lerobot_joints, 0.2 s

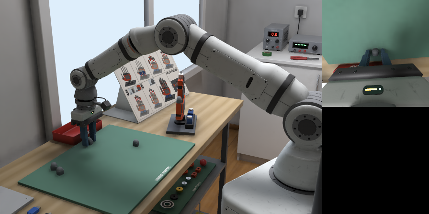R joints -21 60 63 0 58 -2, 707 252 24, -1 0 -100, -39 92 0, 32. Torso joints 475. Base. Camera -359 812 600, 72 -59 -36, -64 -77 0
{"j1.pos": -21.2, "j2.pos": 59.5, "j3.pos": 63.2, "j4.pos": 0.2, "j5.pos": 57.6, "j6.pos": -1.8, "grip.pos": 29, "t1.pos": 475.5, "forward.pos": 0.0, "left.pos": 0.0, "turn_left.pos": 0.0}

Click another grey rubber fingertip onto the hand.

{"j1.pos": -21.2, "j2.pos": 59.6, "j3.pos": 63.2, "j4.pos": 0.2, "j5.pos": 57.6, "j6.pos": -1.8, "grip.pos": 0, "t1.pos": 475.4, "forward.pos": 0.1, "left.pos": 0.0, "turn_left.pos": 0.0}
